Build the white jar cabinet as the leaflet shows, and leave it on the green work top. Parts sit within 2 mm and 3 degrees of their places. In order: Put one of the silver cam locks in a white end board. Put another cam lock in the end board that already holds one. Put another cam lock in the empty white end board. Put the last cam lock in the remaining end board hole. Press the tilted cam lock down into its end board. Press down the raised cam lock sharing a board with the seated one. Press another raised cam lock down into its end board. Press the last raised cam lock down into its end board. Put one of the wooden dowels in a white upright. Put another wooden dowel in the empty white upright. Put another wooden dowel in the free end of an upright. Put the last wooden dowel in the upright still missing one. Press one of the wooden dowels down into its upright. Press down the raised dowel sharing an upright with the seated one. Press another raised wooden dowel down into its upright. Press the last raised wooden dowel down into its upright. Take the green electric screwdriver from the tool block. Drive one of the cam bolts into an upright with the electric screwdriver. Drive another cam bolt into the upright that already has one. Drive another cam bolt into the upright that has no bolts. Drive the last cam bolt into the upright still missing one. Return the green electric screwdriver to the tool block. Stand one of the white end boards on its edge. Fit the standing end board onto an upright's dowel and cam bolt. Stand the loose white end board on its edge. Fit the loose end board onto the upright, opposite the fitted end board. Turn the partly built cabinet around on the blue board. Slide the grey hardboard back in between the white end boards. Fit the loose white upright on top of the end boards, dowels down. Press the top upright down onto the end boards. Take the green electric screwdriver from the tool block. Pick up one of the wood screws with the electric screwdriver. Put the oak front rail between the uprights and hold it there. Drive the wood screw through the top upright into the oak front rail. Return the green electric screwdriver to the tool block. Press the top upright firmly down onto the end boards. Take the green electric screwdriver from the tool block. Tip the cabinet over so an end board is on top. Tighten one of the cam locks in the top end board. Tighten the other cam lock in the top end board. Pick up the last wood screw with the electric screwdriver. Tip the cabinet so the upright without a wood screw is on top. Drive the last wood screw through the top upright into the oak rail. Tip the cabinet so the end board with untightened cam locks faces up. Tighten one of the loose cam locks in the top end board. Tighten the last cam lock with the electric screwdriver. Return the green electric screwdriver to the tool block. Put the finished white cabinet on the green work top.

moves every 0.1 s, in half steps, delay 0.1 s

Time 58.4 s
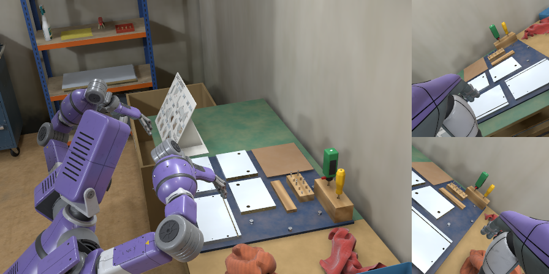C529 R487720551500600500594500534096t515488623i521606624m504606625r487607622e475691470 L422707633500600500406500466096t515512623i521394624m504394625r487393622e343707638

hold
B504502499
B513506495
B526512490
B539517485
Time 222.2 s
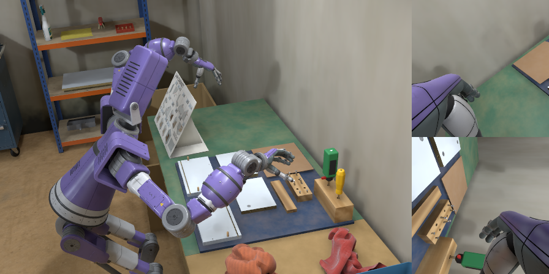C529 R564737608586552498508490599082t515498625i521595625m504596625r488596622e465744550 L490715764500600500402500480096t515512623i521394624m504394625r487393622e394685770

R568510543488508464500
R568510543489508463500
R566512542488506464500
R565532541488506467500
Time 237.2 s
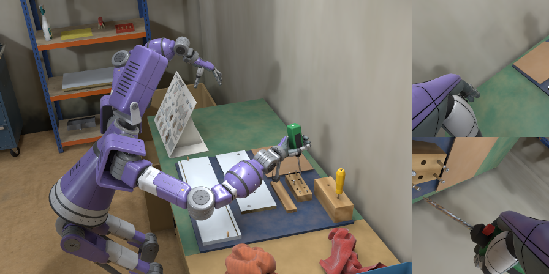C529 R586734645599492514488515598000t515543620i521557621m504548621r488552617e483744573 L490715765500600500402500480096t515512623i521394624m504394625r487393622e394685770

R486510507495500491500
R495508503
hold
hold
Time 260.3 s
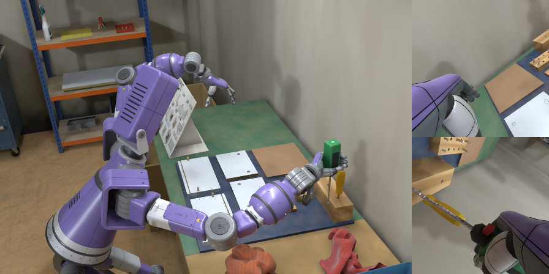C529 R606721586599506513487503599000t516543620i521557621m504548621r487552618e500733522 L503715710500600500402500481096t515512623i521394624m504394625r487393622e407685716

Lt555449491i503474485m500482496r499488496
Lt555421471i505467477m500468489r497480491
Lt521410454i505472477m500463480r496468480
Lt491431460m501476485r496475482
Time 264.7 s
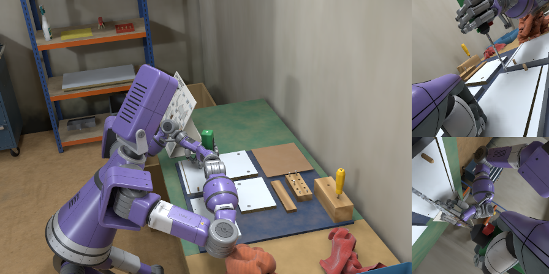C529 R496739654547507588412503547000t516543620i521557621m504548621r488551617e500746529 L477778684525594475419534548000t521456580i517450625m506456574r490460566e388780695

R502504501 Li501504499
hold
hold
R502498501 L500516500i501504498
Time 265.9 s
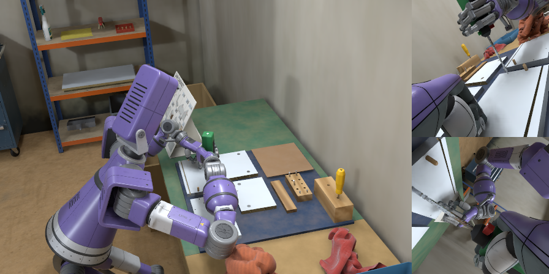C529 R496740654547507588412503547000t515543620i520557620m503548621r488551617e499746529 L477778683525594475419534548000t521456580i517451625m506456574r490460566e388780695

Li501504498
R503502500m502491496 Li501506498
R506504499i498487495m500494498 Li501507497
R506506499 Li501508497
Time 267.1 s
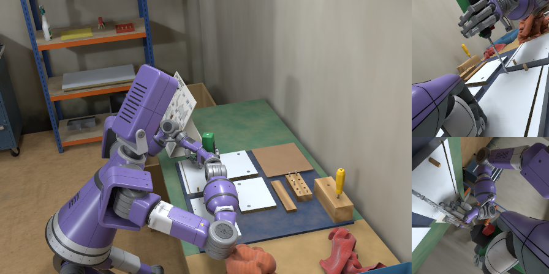C529 R496741654547507588412503547000t515543620i521557621m505549623r488553617e499746528 L477778683525594475419534548000t521456580i517451625m506456574r490460566e388780695

Rt503531483m500490495 Li502511495
Li502512495
Rm499492496
Rm501491495r500498499 Li502512495
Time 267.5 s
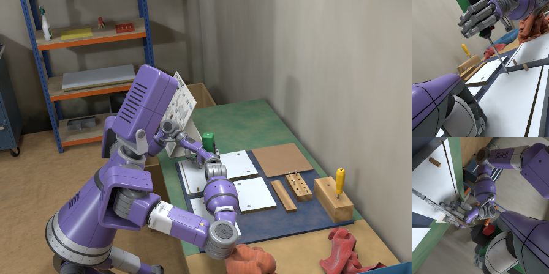C529 R497741654547507588412503547000t515543620i520557621m504548622r488552617e499746528 L477778683525594475419534548000t521456580i517452625m506456574r490460566e388781695

Li502513494
Ri500485494m501490494 Li502514493
R500498503
R500494503m501491496r500499500 Li503515493
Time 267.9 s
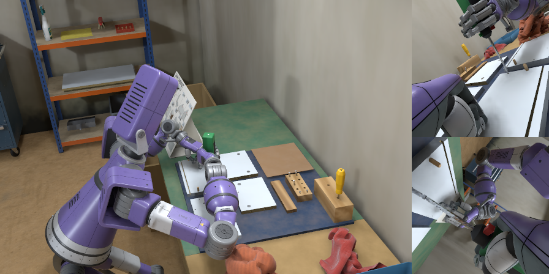C529 R497741654547507588412503547000t515543620i520557620m504548621r488551617e499746528 L478778683525594475419534548000t521456580i517452624m506456574r490460566e388781695

Ri499487496m499494498 Li501511495
Li501511495
Ri499488496m500492496 Li502511495
Ri499486495m501491495 Li502510495
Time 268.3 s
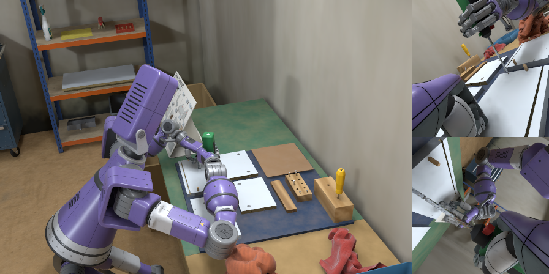C529 R496740654547507588412503547000t516543620i521557621m504548622r488552617e499746528 L477778683525594475419534548000t521456580i518455623m506456574r490460566e388780695

hold
Li502511495
R500498503 Li502510495
Rm502491495
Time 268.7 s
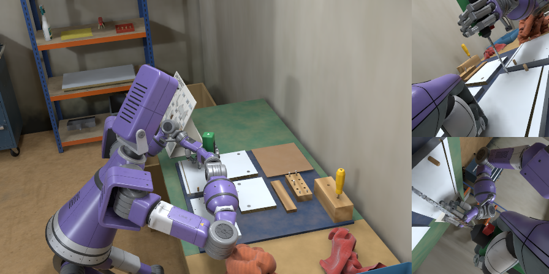C529 R497740654547507588412503547000t516543620i521557620m503547621r488552617e499746528 L477778683525594475419534548000t521456580i518455623m506456574r490460566e388780695

Li502510495
Li503512494
R500500503
hold
hold
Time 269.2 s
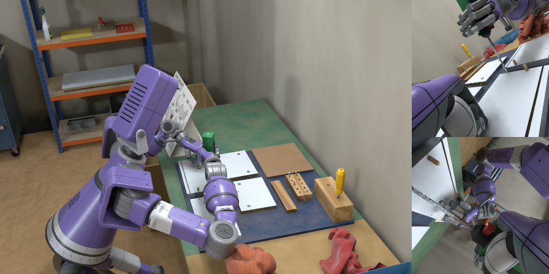C529 R497740654547507588412503547000t516543620i521557620m503547621r488552617e499746529 L477778683525594475419534548000t521456580i518455623m506456574r490460566e388780695

R500504503
R500506503
R500506503
R499504502
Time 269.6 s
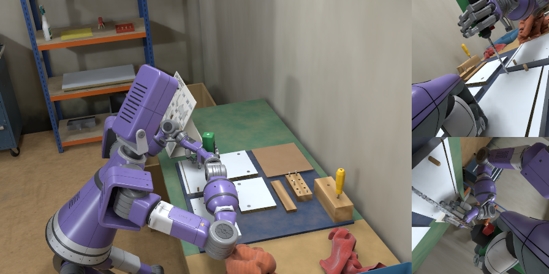C529 R496741654547507588412503547000t516543620i521557620m503547621r488552617e499747529 L477778683525594475419534548000t521456580i518455623m506456574r490460566e388780695

hold
R502502501
hold
hold
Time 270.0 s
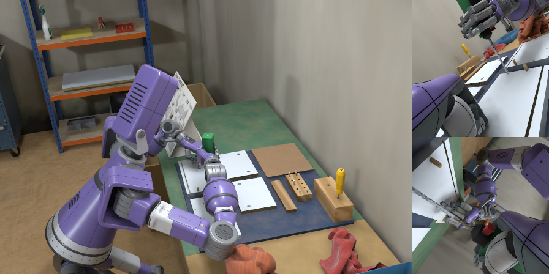C529 R496741654547507588412503547000t516543620i521557620m503547621r488552617e499747529 L477778683525594475419534548000t521456580i518455623m506456574r490460566e388780695

R500502503
R500504503i499485494r500499500
R499506502
R500508500
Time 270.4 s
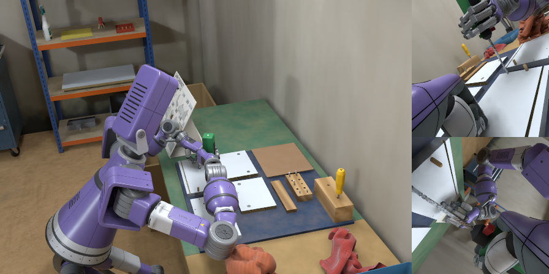C529 R496742654547507588412503547000t515543620i521557620m503547621r488552617e499747529 L477778683525594475419534548000t521456580i518455623m506456574r490460566e388780695

hold
hold
hold
R500508503
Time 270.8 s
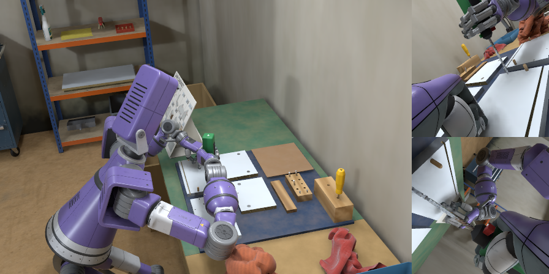C529 R496742654547507588412503547000t515543620i520556620m503547621r488552617e499747528 L477778683525594475419534548000t521456580i518455623m506456574r490460566e388780695

hold
R502508501500500500500
hold
hold
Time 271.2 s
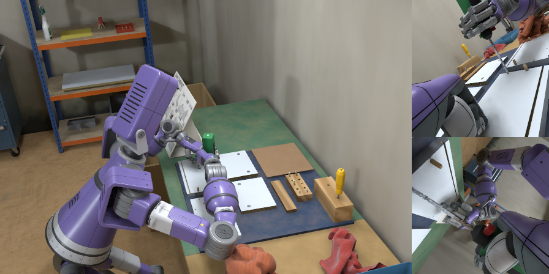C529 R496742654546507588411503546000t515543620i520556620m503547621r488552617e499747528 L477778683525594475419534548000t521456580i518455623m506456574r490460566e388780695

hold
hold
hold
hold
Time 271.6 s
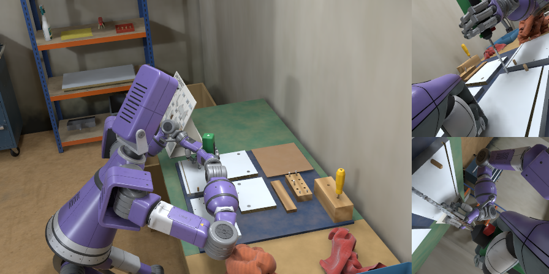C529 R496742654546507588411503546000t515543620i520556620m503547621r488552617e499747528 L477778683525594475419534548000t521456580i518455623m506456574r490460566e388780695

hold
hold
hold
hold
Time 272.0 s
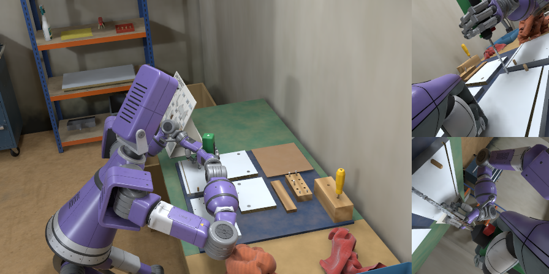C529 R496742654546507588411503546000t515543620i520556620m503547621r488552617e499747528 L477778683525594475419534548000t521456580i518455623m506456574r490460566e388780695

R503508503
hold
hold
Rt504532482m502492496r500498500
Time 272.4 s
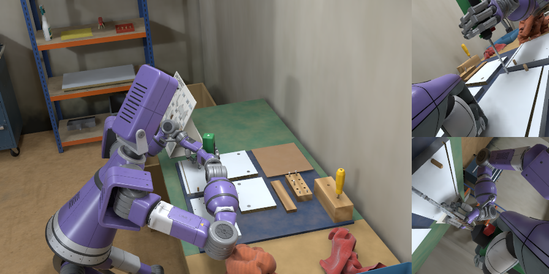C529 R496742654546507588411503546000t515543620i520556620m503547621r488552617e499747528 L477778683525594475419534548000t521456580i518455623m506456574r490460566e388780695

R502510501
hold
hold
hold
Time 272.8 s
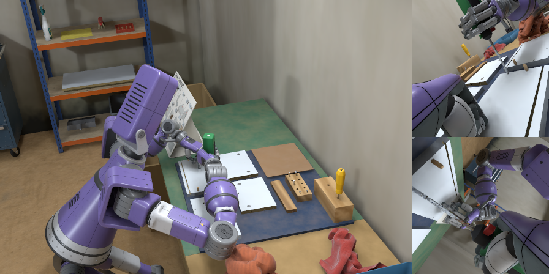C529 R496742654546507588411503546000t514543620i520556620m503547621r487552618e499747528 L477778683525594475419534548000t521456580i518455623m506456574r490460566e388780695

hold
hold
hold
hold
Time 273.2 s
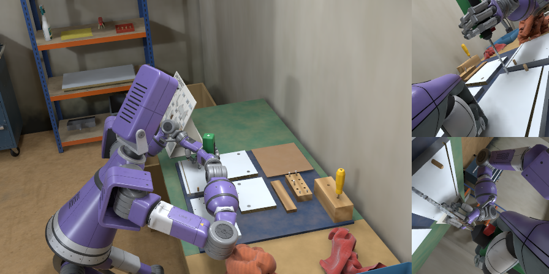C529 R496742654546508588411503546000t514543620i520556620m503547621r487552618e499747528 L477778683525594475419534548000t521456580i518455623m506456574r490460566e388780695

hold
hold
hold
hold
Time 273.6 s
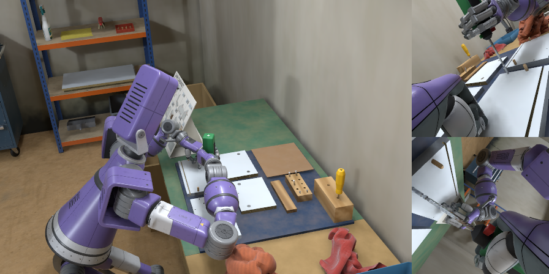C529 R496742654546508588411503546000t515543620i520556620m503547621r487552618e499747528 L477778683525594475419534548000t521456580i518455623m506456574r490460566e388780695

hold
hold
R502512501
R502514501
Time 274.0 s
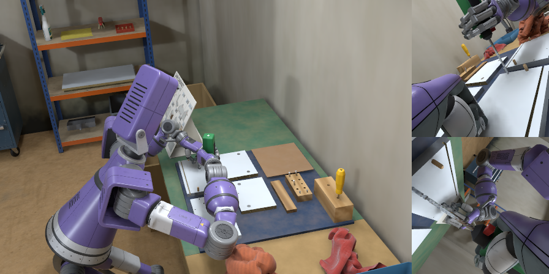C529 R496742654546508588411503546000t515543620i520556620m503547621r487552618e499747528 L477778683525594475419534548000t521456580i518455623m506456574r490460566e388780695

hold
hold
R503514503
hold
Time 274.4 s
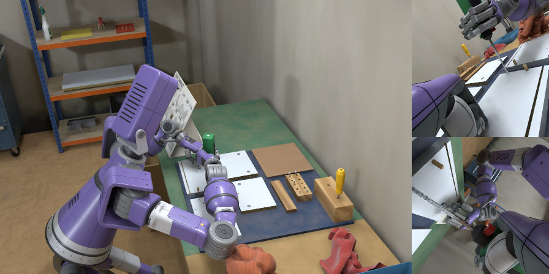C529 R496742654546508588411503546000t514543620i520556620m503547621r487552618e499747528 L477778683525594475419534548000t521456580i518455623m506456574r490460566e388780695

R502516501t504532482m502492497r501497499
hold
hold
hold
